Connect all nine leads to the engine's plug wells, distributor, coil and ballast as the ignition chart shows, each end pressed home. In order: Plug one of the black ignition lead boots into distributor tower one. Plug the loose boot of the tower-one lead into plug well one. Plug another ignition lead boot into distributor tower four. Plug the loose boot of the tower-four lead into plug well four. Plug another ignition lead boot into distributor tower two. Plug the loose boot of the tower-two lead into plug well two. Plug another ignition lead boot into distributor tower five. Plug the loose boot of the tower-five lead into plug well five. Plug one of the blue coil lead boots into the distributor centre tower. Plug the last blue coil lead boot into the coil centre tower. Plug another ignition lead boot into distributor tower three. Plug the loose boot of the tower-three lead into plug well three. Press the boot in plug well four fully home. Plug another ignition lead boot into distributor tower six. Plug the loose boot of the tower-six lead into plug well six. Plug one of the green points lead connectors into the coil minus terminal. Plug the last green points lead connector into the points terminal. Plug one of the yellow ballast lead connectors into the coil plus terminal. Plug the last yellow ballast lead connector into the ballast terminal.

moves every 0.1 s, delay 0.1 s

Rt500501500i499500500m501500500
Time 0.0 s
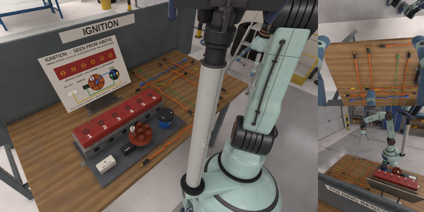C544 R618619444500600500401500486142t500418647i571541647m429541647e584537367

R502505499500505500500t500512500i490494500m510494500
R505513497500513500500
R506519496499517500500t500510499i491495499m509495499
R506520495499519500500t500506499i491495499m509495499
R506520495500519500500t500505500i490495500m510495500
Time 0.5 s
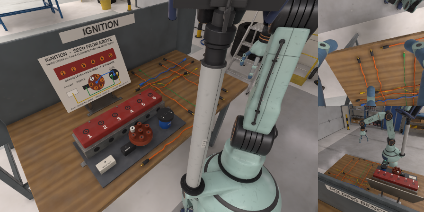C544 R621626442499600499400500509117t500433646i557533647m443533647e585537368

R506519494500519500500t500505500i490494500m510494500
R506519494500519499500t500506500i489494500m511494500
R506519493499519499500t500508500i490494500m510494500
R505518493499518500500t500509500i490494500m510494500
R505518493500518500500t500509500i490494500m510494500
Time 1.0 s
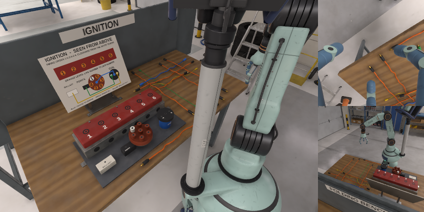C544 R624636439500600498409500541089t500442646i543525647m457525647e586538370

R505519492500519499500t500509500i490494500m510494500
R505518491499518499500t500508500i490494500m510494500
R504517491499518500500t500511500i490494500m510494500
R504517491500519500500t500512500i489494500m511494500
R504518490500519499500t500512500i489494500m511494500
